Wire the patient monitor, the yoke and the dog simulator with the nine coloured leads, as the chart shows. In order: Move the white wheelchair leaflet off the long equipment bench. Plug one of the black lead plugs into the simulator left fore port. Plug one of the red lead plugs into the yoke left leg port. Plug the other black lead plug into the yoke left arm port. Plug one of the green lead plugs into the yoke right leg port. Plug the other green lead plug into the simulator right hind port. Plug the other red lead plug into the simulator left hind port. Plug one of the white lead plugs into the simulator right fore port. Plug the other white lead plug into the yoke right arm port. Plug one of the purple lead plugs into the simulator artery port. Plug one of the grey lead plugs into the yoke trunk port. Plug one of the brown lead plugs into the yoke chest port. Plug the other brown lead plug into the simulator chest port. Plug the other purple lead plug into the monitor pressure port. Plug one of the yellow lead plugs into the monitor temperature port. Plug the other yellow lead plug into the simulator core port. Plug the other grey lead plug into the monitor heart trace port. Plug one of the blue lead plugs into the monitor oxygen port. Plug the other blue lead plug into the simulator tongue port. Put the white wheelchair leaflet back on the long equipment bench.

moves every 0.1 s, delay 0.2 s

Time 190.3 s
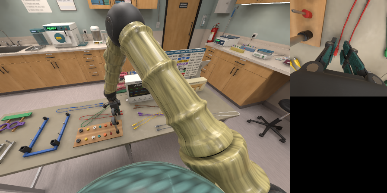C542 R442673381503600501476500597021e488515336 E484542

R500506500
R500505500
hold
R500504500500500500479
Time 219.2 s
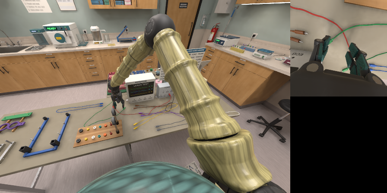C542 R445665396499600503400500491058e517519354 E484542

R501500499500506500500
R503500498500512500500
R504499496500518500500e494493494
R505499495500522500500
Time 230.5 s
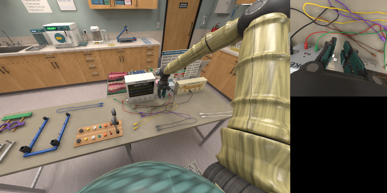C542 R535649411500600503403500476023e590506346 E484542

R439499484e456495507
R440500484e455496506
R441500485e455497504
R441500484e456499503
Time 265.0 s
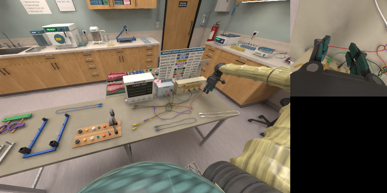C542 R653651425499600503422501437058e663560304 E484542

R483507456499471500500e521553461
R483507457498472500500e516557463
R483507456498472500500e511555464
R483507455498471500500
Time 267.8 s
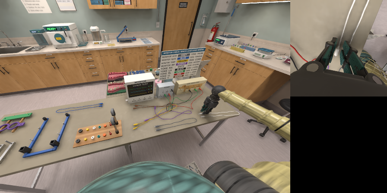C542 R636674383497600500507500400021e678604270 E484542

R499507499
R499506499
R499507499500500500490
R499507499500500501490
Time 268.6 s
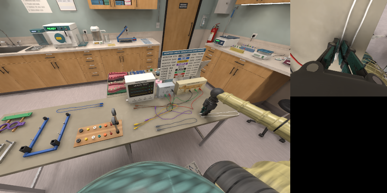C542 R638677384498600500507500400012e680604272 E484542

hold
hold
R500501500
R500494500
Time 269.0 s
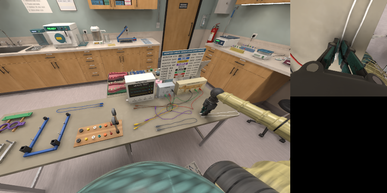C542 R638677384498600500506500400011e680604272 E484542

R500478500
R498462502500502500500e500501500
R493462512500512500500
R487470522499523500500
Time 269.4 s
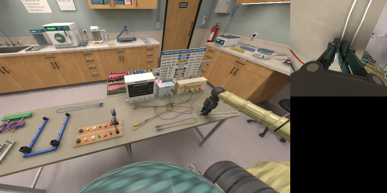C542 R637671383497600500506500400011e678605270 E484542

R484480528499528499500
R484488529500529499500
R485492527501529500500
R485494527501529500500
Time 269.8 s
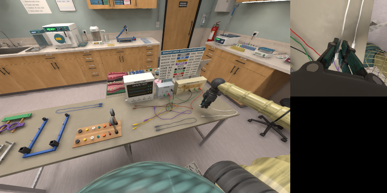C542 R629660394498600500467499406011e674587283 E484542

R484495529501529500500
R484495529501529500500
R485495529501530500500
R486496528501530500500
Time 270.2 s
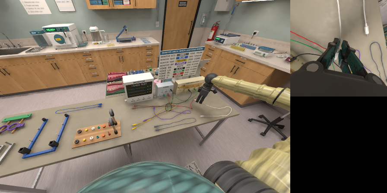C542 R623659405498600501434499425011e666566298 E484542

R486499531501529500500
R487505533500527500500
R489515532500520500500
R491523529501512500500e476503533
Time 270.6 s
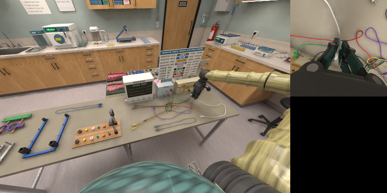C542 R618658419499600502408500461011e655552315 E484542

R495524522
R500521514501501500500
R503513507
hold
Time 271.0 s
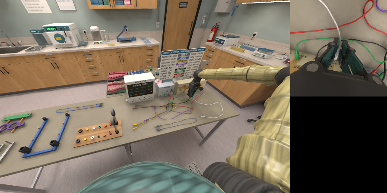C542 R618665431500600502403501476011e650552328 E484542

R504503499500500501500
hold
R498498499
hold
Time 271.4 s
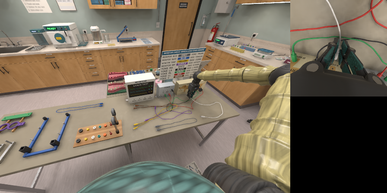C542 R619668432499600503403500476011e649553329 E484542

R494498505
R492498512
R492499514
R494500513
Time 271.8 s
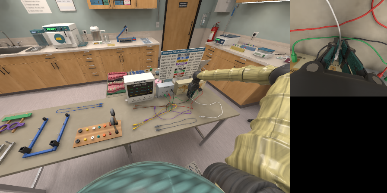C542 R616668434499600502403500476011e645552331 E484542

R496499509
R498499507
R499501506
R500501506
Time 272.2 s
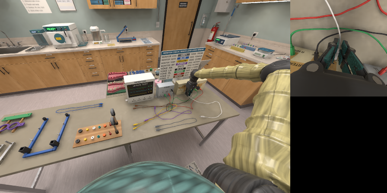C542 R615668439500600502403500476011e642552335 E484542

R501502505
R501502506
R499501507e498505503
R498499508501501500500e497505505
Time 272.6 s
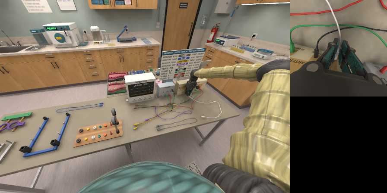C542 R616668442499600502403500476011e642553338 E484542

R498499508
R498499509
R498499509
hold
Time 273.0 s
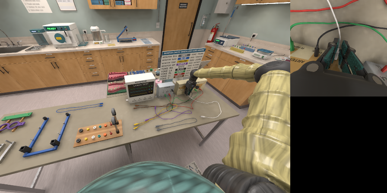C542 R616668444499600504403500476012e642555338 E484542

hold
hold
hold
hold
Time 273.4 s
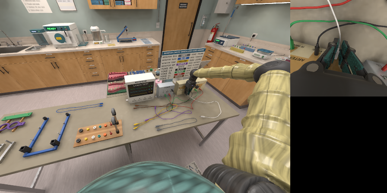C542 R616668445499600504403500476011e642554339 E484542

hold
R499500505
R498500507501500500500
hold
R499500506
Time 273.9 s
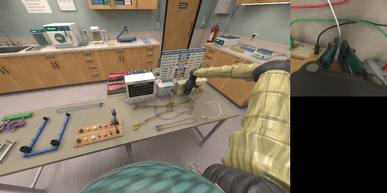C542 R616668445499600504403500475011e641555339 E484542

R500500502500501500500
R501500499499501499500
hold
R500501499499500500511
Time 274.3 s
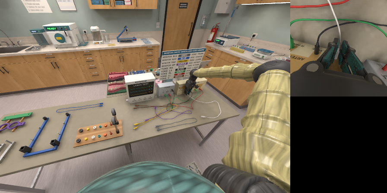C542 R616668444499600503403500476011e641554339 E484542

R501501499
hold
hold
hold
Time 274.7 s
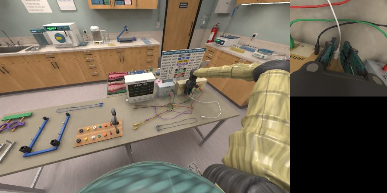C542 R616668445499600503403500475023e641554339 E484542

hold
R501495497
R501488495
R501476489
R503467480500499500535e521488476
R508465467500494500500e532491463
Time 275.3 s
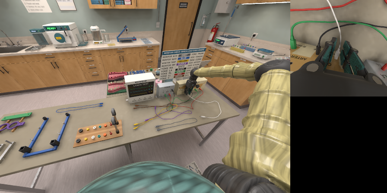C542 R616665443499600502403500476023e643551335 E484542

R513470456500489500500e539498454
R517483450499481500500e543513449
R519496447499475500500e543527447
R518504450499474500500e538537450
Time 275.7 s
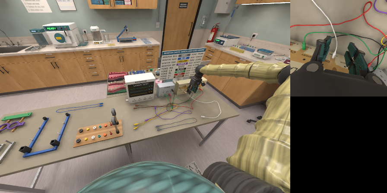C542 R621651428499600503407500464058e660552316 E484542

R515505455499475499500e532542453
R513504459499477499500e527551455
R511504462499479500500
R510505464499480500500e516563460
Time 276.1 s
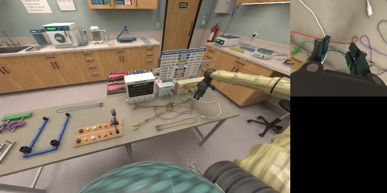C542 R628652407498600503427501432058e674571294 E484542

R511505462499479499500e510556461
R515504455499476498500e508551454
R516506450499474499500
R515513452499476499500
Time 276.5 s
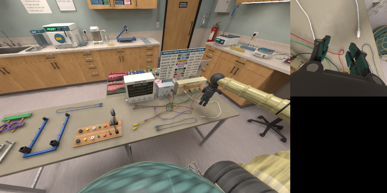C542 R632654390497600502452500413058e677597274 E484542

R510520462499480499500
R503524480499489499500
R499521493e501499493
R497511499499499499500
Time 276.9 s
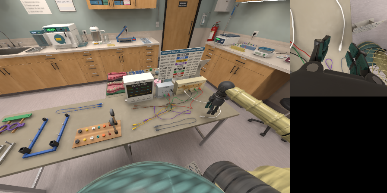C542 R636661373497600501482500402058e675612258 E484542

R498503499
hold
R499500500
hold
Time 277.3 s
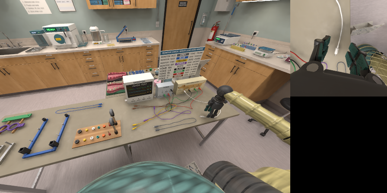C542 R636666372498600500483500401058e675610258 E484542

hold
R500501500
hold
hold
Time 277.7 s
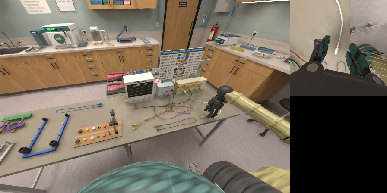C542 R637665372498600500483500401058e677610259 E484542

R498508501500499500463
R495514501
R494516501500499500500
R495515501500498501500
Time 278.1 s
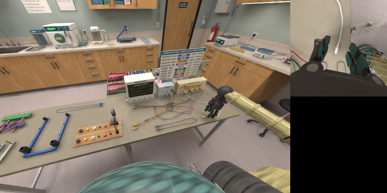C542 R638667373499600500484500401053e680609260 E484542

R497515501
R499514500
R500512499e499504500
R499508500
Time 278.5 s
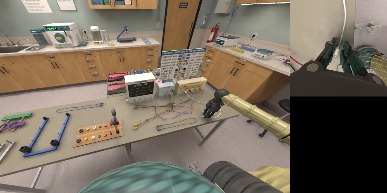C542 R637674374498600500486499401021e680607262 E484542

R498506500
R498504499
R498505499500500500490
R498505499500500500490
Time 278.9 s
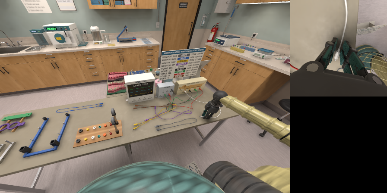C542 R637677374498600500486500401020e679608262 E484542

R499505499500500501490
R500504499500500501494
R500504500500500501494
R500504500500500501494
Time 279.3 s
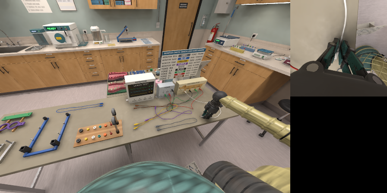C542 R638677374499600500486500401012e681608262 E484542

hold
hold
R500500500
R500494500
R500480500
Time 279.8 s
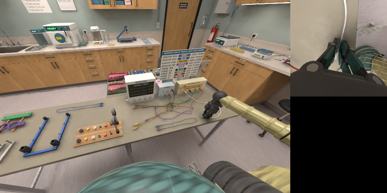C542 R637677374499600500486500401011e681608262 E484542

R497466500500501500500e500500500
R483461507500508500500e500491513
R468464516500515499500e500477529
R455473524500520499500
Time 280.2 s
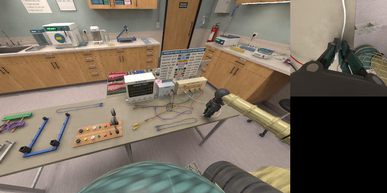C542 R635667374497600501484500401011e679607263 E484542

R448484527500524500500
R448488526500525500500
R450490524500524501500
R450491524501524501500
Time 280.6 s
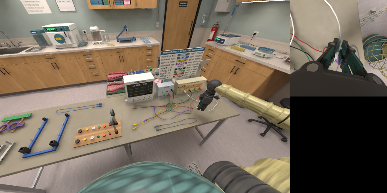C542 R612657385499600500449500414011e674585283 E484542

R450491526501524501500
R450491527500524501500
R449491528500525501500
R450492529501526500500
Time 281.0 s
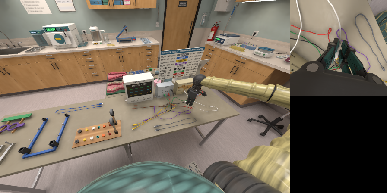C542 R593654395499600501425500434011e662560307 E484542

R451493530501526500500e462474543
R459499532501521501500
R472507532501514502500
R486512529501508502500
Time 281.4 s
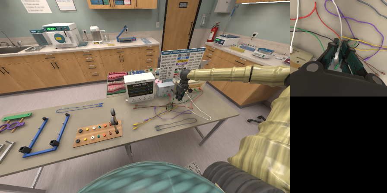C542 R575650408501600501406501466011e649546328 E484542

R494513522
R497508513
R498502505
hold
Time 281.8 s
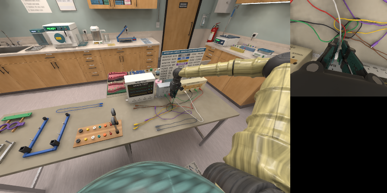C542 R568655419499600501403500476011e639545336 E484542

hold
R501501500
hold
R499499499
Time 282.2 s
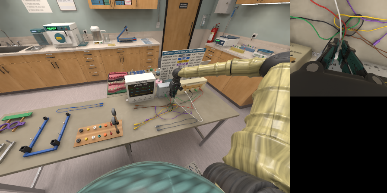C542 R569655420499600502403500476011e640546337 E484542

R500497498e503503498
R500498498
hold
hold
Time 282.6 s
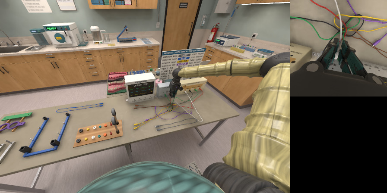C542 R569654420499600502403500476011e641546336 E484542

hold
R495499507
R492499515
R492500516
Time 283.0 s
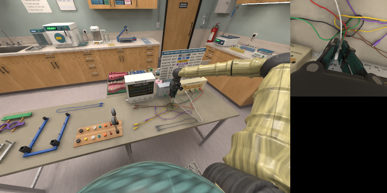C542 R569655420499600502403500476011e640546337 E484542

R495500513
R498499509
R498499506
R498500505
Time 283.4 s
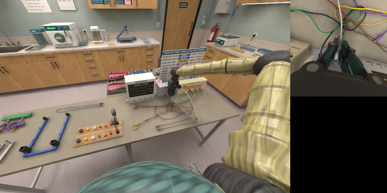C542 R566655427499600502403500476011e635545341 E484542

R498499505
R498499505
R498499506
R498499506e497503504
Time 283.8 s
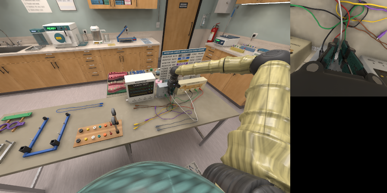C542 R565655429499600502403500475011e633545343 E484542

R498499508e497504504
R498500508
R498500508
R498500508502501500500
